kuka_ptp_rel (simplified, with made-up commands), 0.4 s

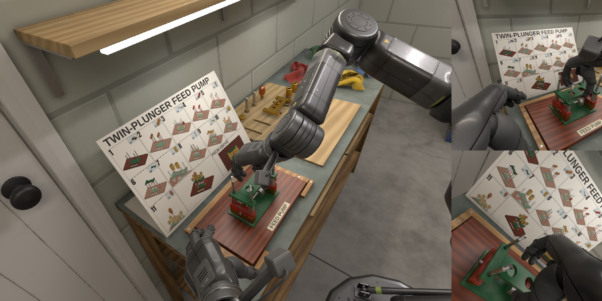R joints 124 19 -111 104 75 -87 100, 523 -75 116, -4 -13 -99, 94 -33 0, 51, tips 15 14 124, 24 80 126, 6 80 126, -10 41 65, -22 39 59. L joints 82 60 -66 106 105 -46 21, 519 139 152, -13 -60 -79, -89 43 -18, 96, tips 15 12 123, 21 -106 124, 4 -106 125, -13 -107 122, -28 -104 102. Torso joints 190. Base. Camera 426 362 610, 26 -71 -65, -96 -28 -8

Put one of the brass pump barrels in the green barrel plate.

R: PTP_REL {A1 5.83, A2 0.33, A3 3.04, A4 -2.99, A5 6.08, A6 -2.73, A7 -5.68}
R: GRIP(50.5)
R: SET_ring({ring_x 0.0, ring_y -1.1, ring_z 1.2})
L: PTP_REL {A1 0.15, A2 -0.01, A3 0.05, A4 0.01, A5 0.01, A6 -0.11, A7 0.09}
SET_torso({t1 -0.9})
